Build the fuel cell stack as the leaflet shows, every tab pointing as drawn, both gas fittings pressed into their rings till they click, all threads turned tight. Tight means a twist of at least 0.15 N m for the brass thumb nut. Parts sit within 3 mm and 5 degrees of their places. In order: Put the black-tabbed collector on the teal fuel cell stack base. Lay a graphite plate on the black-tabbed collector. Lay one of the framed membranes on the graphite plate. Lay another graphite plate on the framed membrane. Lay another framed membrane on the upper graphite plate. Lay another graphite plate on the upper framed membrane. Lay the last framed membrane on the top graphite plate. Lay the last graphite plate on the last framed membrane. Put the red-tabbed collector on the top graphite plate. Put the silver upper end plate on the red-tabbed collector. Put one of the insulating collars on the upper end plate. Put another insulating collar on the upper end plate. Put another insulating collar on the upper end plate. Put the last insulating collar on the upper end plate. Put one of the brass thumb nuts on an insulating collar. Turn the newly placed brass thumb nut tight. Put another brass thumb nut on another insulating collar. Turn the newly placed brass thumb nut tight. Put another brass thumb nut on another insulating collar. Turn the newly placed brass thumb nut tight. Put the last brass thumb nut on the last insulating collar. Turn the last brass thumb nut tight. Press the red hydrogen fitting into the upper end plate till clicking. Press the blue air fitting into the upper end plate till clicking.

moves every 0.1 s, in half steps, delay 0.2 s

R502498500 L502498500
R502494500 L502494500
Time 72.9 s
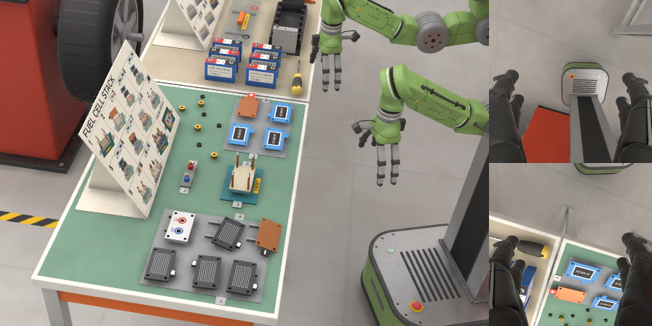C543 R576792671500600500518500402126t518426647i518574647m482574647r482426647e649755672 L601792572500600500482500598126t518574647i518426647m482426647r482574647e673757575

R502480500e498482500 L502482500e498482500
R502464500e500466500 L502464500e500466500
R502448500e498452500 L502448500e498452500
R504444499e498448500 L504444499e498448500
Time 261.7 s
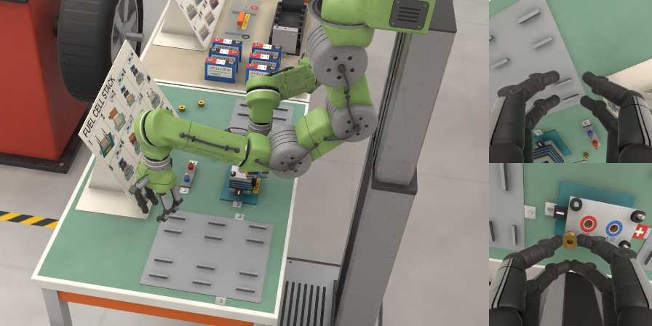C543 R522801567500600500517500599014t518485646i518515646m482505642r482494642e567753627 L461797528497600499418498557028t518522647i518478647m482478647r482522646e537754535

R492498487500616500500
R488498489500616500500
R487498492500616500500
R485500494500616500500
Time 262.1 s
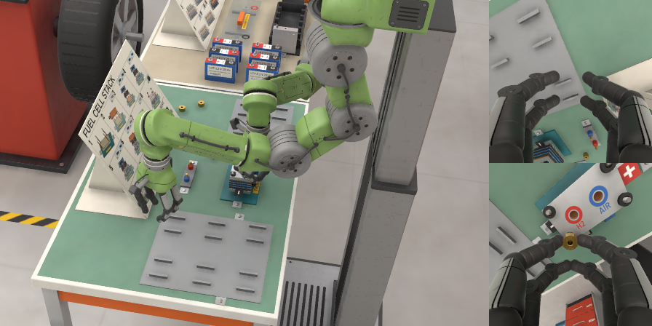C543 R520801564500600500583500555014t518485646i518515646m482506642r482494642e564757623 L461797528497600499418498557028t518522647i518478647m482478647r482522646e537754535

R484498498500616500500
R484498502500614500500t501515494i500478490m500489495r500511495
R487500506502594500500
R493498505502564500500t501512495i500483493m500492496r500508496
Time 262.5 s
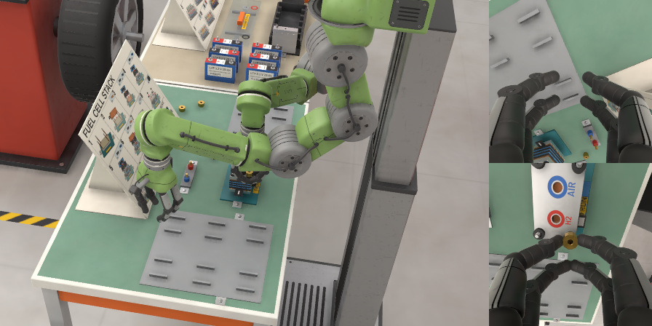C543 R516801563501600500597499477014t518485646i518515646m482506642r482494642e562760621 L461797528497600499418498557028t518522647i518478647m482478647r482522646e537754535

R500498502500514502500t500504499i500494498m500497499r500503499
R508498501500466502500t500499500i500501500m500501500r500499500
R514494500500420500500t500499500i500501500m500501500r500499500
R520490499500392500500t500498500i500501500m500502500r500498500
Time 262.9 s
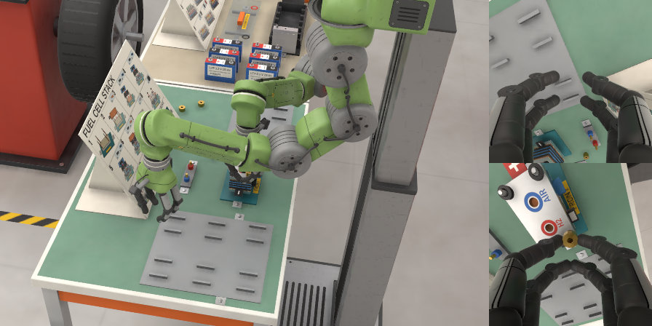C543 R515801563500600500586500448015t518485647i518516646m482506643r482494643e561760621 L461797527498600499418498557028t518522647i518478647m482478647r482522646e537754535

R520486501500380500500t500498500i500501500m500502500r500498500
R521486503500378500500i500502500
R519486507500378500500m500502500r500498500
R518488512500378500500t500504500i500497500m500505504r500496504
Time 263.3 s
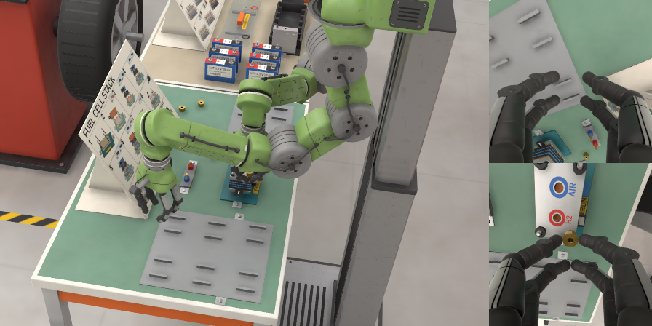C543 R518798563500600501598500520020t518482647i518518647m482508643r482491643e563756622 L461797528498600499418498557028t518522647i518478647m482478647r482522646e537754535

R516492516500378500500t500506500i500495500m500503504
R512496516500378500500i500495500
R509498519500378500500t500502499i500497499m500499499r500502499
R505500520500378498500t500501500i500497500m500499500r500501500
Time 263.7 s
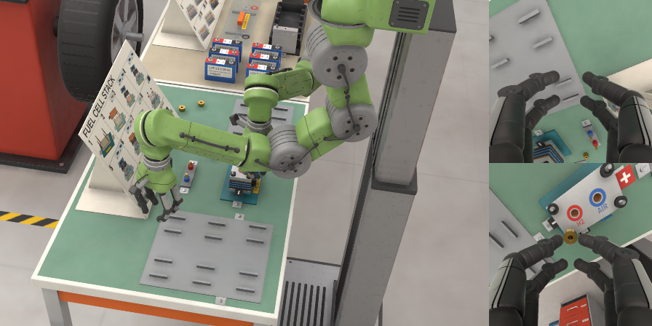C543 R521797566499600501539500592012t518487647i518515647m482513647r482487647e566752626 L461797528498600499418498557028t518522647i518478647m482478647r482522646e537754535

R501500520500378498500
R497498519498378500500
R492498517498378500500
R490500516500382500500
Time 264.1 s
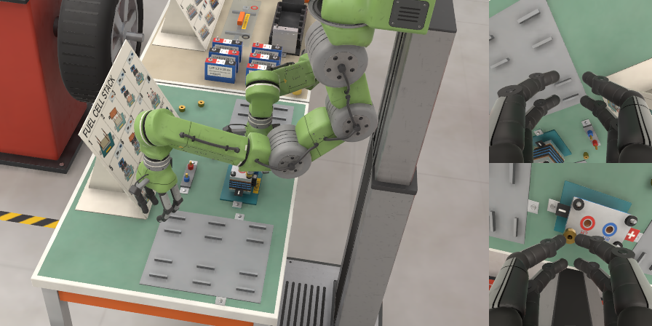C543 R522797569500600500465500594009t518488647i518513647m482512647r482488647e568748629 L461797528498600499418498557028t518522647i518478647m482478647r482522646e537754535

R491500511500402502500
R493500507500428502500
R497498505500460500500
R500498502500484500500m500501500
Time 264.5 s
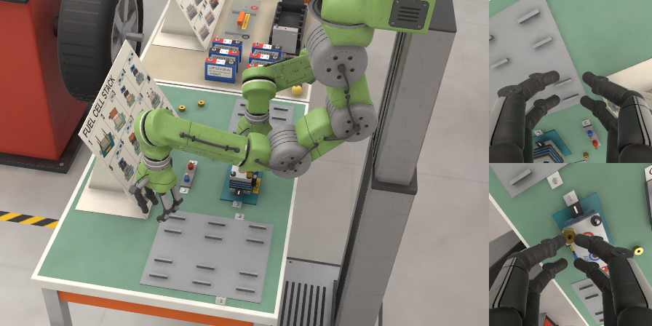C543 R519797572500600500408500540008t518488647i518512647m482512647r482488647e569745630 L461797528498600499418498557028t518522647i518478647m482478647r482522646e537754535

hold
hold
hold
hold
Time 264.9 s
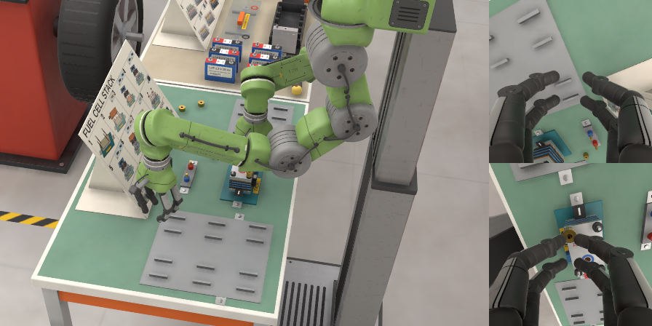C543 R519797572500600500406500534008t518488647i518512647m482513647r482488647e569744630 L461797528498600499418498557028t518522647i518478647m482478647r482522646e537754535

R502500502
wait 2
R502498502
hold
R502500502
R504504499
R504508499
R504512499
R502514500
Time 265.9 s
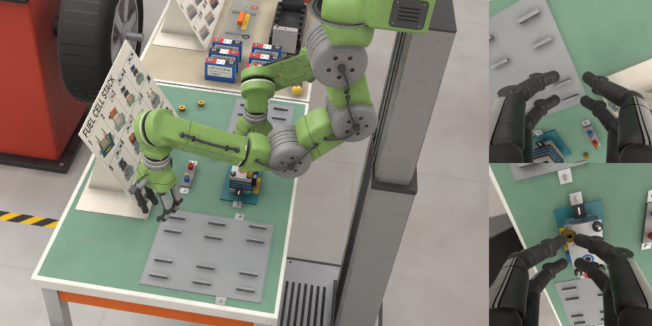C543 R519797572500600500406500534008t518488647i518512647m482513647r482488647e569745630 L461797528498600499418498557028t518522647i518478647m482478647r482522646e537754535

R502518502
R502524502t501502500i500499501m500498500r500501500
Rt501504499i500496499m500494498r500506498
Rt500508497i500490496m500488495r500512495
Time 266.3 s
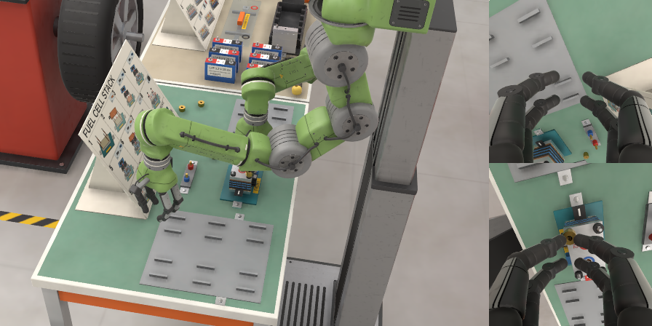C543 R519798572499600499406499534008t518488646i518512646m482512647r482488647e569745631 L462796528497600499418498557028t518522647i518478647m482478647r482522646e537754535

Rt500511495i500484493m500484492r500516492
Ri500484494m500488494r500512494
Rt500511496i500483494m500488494r500513494
R504522501504504497500t501513495i500481492m500485492r500515492
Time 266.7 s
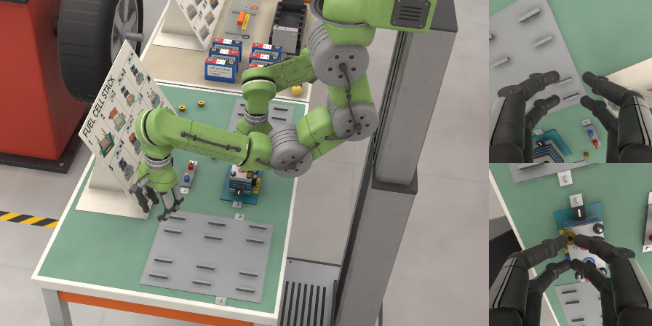C543 R519798572499600498406500534005t518490645i518511644m482506644r482495644e569745631 L462797528497600499418498557028t518522647i518478647m482478647r482522646e537754535

R506522501504516497500i500480492m500484492r500516492
R508522499506530497500
R508522499506538497500m500485492r500515492
R508522499504540497500
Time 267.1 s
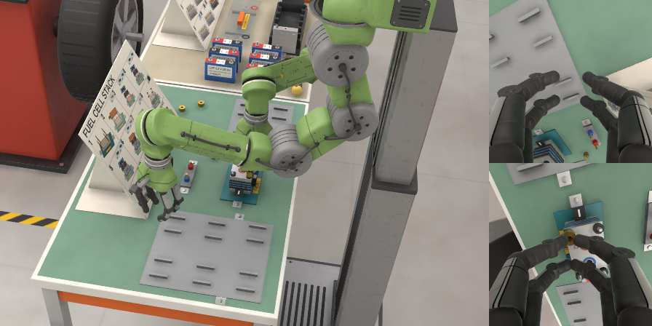C543 R519798572499600498410500543005t518490645i518511645m482506644r482495644e569746631 L462796528497600499418498557028t518522647i518478647m482478647r482522646e537754535

R508522499504540497500t501512495i500481493m500486493r500514493
R508522497503540495500
R508522497503540495500
R508522497503540495500t501511496i500482494m500487494r500513494
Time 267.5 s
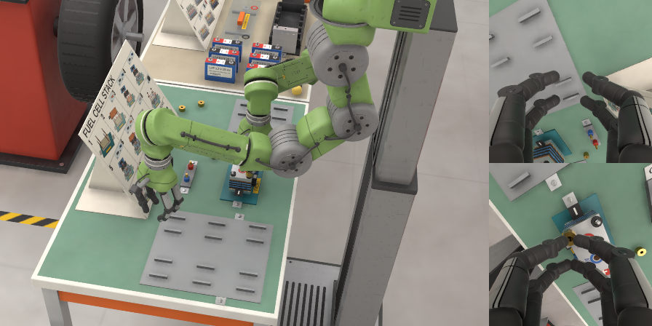C543 R520798571498600498425500566005t517491645i518511645m482506644r482495644e569747631 L462796528497600499418498557028t518522647i518478647m482478647r482522646e537754535

R508522497503542495500i500483494m500488494r500512494
R508522497503542495500
R507522495503540495500t502510496i500484494m500489495r500511495
R507522495503540495500t502509496i500485495m500490495r500510495
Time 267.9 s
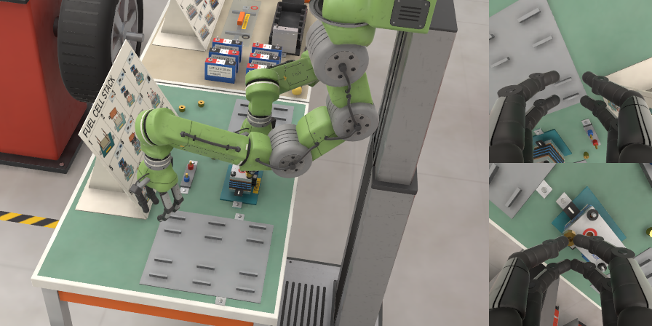C543 R521798570498600498444501583005t517491645i518511645m482506644r482495644e569749630 L462796528497600499418498557028t518522647i518478647m482478647r482522646e537754535

R505522495503540495500t502508497i500486495m500491496
R505522495503540495500r500509496
R505522495503542495500t502507497i500486496
R505522495503538495500i500487496m500492496r500508496
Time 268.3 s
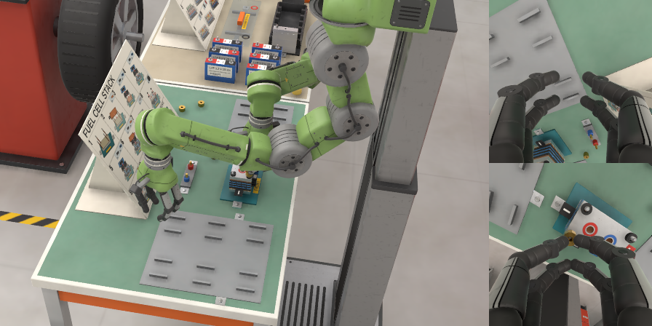C543 R522798569498600499472501596005t517491645i518512645m482506644r482495644e568750630 L462796528497600499418498557028t518522647i518478647m482478647r482522646e537754535

R504522497501524496500
R504522501501510496500
hold
R502522502t501508497i500485496m500490496r500510496
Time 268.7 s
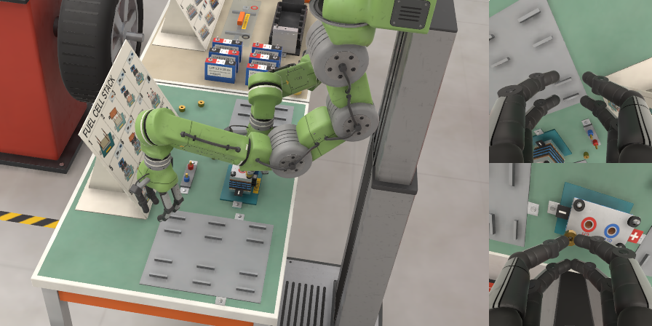C543 R522798568497600499489501599005t517491645i518512645m482506644r482495644e568751629 L462796528497600499418498557028t518522647i518478647m482478647r482522646e537754535

R502522502501504494500i500484495m500489495r500510495
R504524499501516494500
R504524497501528496500
R503526495501534496500
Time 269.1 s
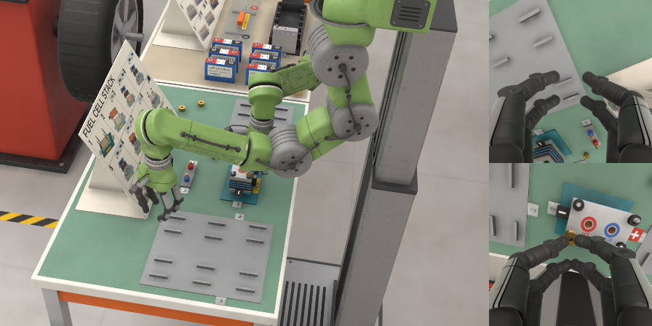C543 R522798568498600499492501600005t517491645i518512645m482506644r482495644e568751629 L462796528497600499418498557028t518522647i518478647m482478647r482522646e537754535

R503524495501536494500i500485495m500490495
R503524495501538494500
R503524495501536494500
R504524497501524496500 L500500498
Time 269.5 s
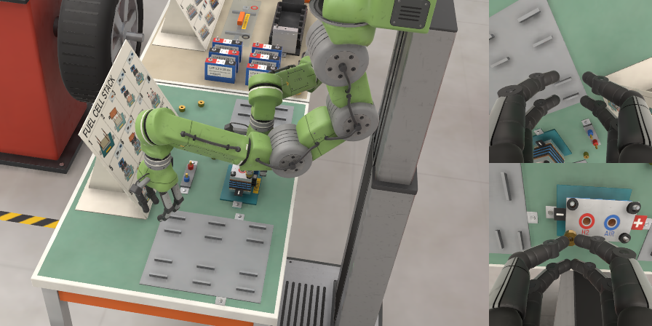C543 R522798567498600500515501599005t517492645i518513644m482506644r482495644e567752627 L462796528497600499418498557028t518522647i518478647m482478647r482522646e537754535

hold
hold
hold
R504518501t501506497i500486496m500492496r500508496
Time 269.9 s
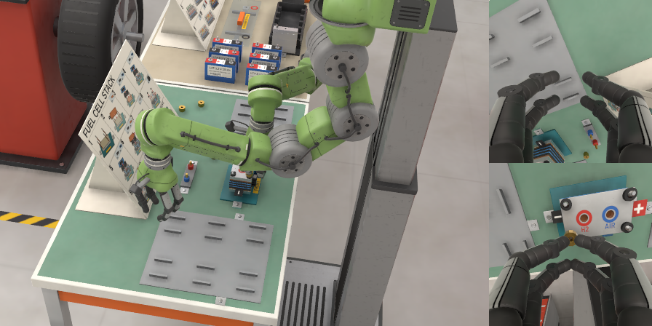C543 R522798566497600500529501596005t517492645i518513644m482506644r482495644e567752627 L462796528497600499418498557028t518522647i518478647m482478647r482522646e537754535

R504512501t501501499i500492499m500498499r500501499
R504504501t501496501i500499501m500506501r500494501
R504496501t501494502i500502502m500508502r500491502
R504492499t501494502i500503502r500493502
R502490502498498498500t501495502i500503502
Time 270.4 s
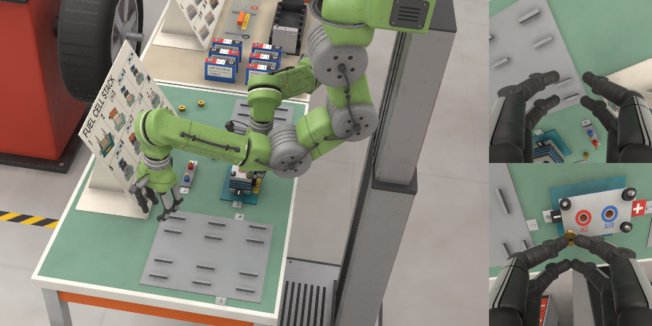C543 R522798566499600501529500596005t517490645i518512645m482509645r482491645e567752627 L461797528498600499418498557028t518522647i518478647m482478647r482522646e537754535

R503490506500480498500t501499501i500501501
R503492510500458500500t500503500i500498500m500499500r500501500
R502498512500430500500t500505498i500494497m500495498r500506498
R500502516500408500500t500502499i500498499m500499500r500502500
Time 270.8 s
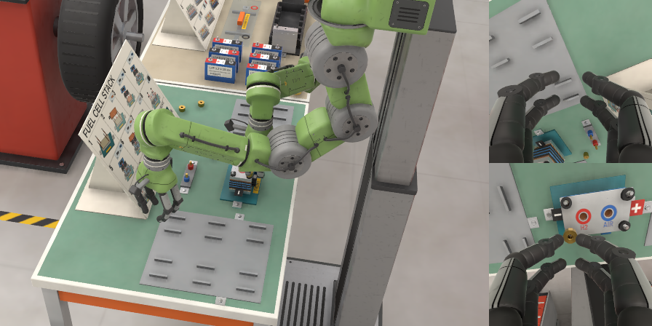C543 R522796567500600500520500598014t519485647i518515647m482514646r482486646e567750627 L461797527498600499418498557028t518522647i518478647m482478647r482522646e537754535

R498504516500398500500m500500501
R496502517500396500500t500499501i500501501r500498501
R494500515500394500500i500501501
R492498513498398500500
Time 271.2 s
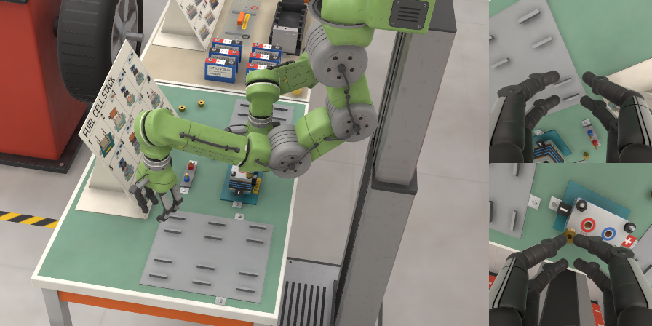C543 R521797570500600500449500586008t518488646i518512646m482513647r482488646e568747630 L461797528498600499418498557028t518522647i518478647m482478647r482522646e537754535

R493500509498416500500
R495500507500438500500
R498500502500466500500
hold
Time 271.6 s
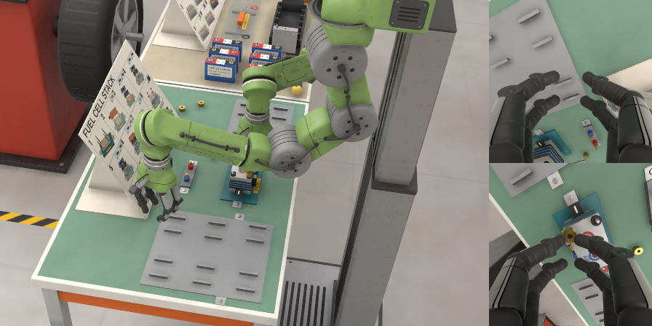C543 R520797572500600499411500546009t518488647i518513647m482513647r482488646e569744630 L461797528498600499418498557028t518522647i518478647m482478647r482522646e537754535

R502500502500498500500
hold
hold
R502506500e498514498 Le498512500
